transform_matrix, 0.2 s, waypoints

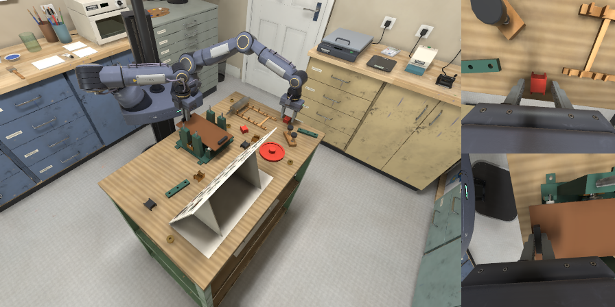R 396 38 95, 0 1 -100, 92 39 0, 12. L 550 545 29, 0 0 -100, -89 -45 0, 52. Base. Camera 1230 -195 777, -58 34 -74, 47 88 4
right matrix: -0.386 0.923 -0.004 0.396 0.923 0.386 0.008 0.038 0.009 -0.001 -1.000 0.095; gripper: 0.012
left matrix: 0.446 -0.895 0.003 0.550 -0.895 -0.446 0.002 0.545 -0.001 -0.004 -1.000 0.029; gripper: 0.052
base: 0.000 0.000 0.000

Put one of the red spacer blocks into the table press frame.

right matrix: -0.386 0.923 0.005 0.396 0.922 0.386 0.012 0.039 0.009 0.009 -1.000 0.088; gripper: 0.000
left matrix: 0.446 -0.895 0.003 0.550 -0.895 -0.446 0.002 0.544 -0.001 -0.004 -1.000 0.029; gripper: 0.019
